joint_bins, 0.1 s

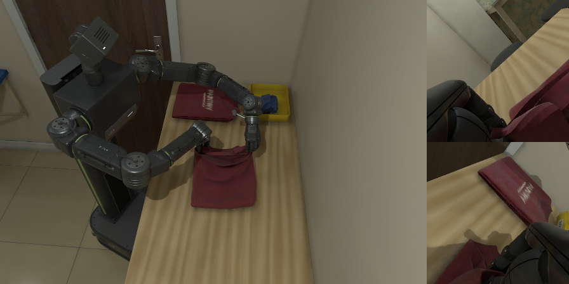R joints 88 5 -97 86 109 -60 -43, 412 129 164, 6 -12 -99, -46 88 -13, 1, tips 12 30 106, 18 43 106, 3 45 105, -11 39 102, -24 40 92. L joints 59 49 -56 77 106 -58 -52, 601 224 164, 10 -20 -97, -44 87 -22, 0, tips 13 -28 104, 17 -39 105, 2 -38 105, -11 -38 103, -23 -39 92. Torso joints 746. Base. Camera 899 -641 1265, -31 57 -76, 88 48 1

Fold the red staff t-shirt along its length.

128 122 123 124 127 131 130 0 128 128 128 128 128 128 128 128 128 128 128 128 128 128 128 121 130 131 127 134 131 118 0 128 128 128 128 128 128 128 128 128 128 128 128 128 128 128 127 128 128 128
